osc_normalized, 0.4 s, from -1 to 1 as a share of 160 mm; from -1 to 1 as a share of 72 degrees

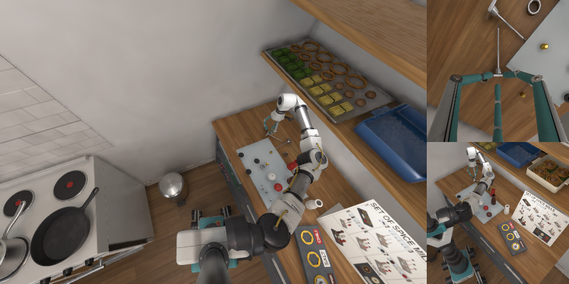R 647 -479 75, 0 0 -100, -42 91 0, 28, tips 0 -20 200, 18 10 199, -18 10 200. Base. Camera 70 -17 1011, 48 -4 -88, -10 -100 -1

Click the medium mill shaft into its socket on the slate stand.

[-0.003, 0.000, -0.092, 0.001, 0.001, 0.007, 0.68, 0.000, 0.000, 0.000, 0.000, 0.000, 0.000, 0.000, 0.000, 0.000, 0.000, 0.000, 0.000]
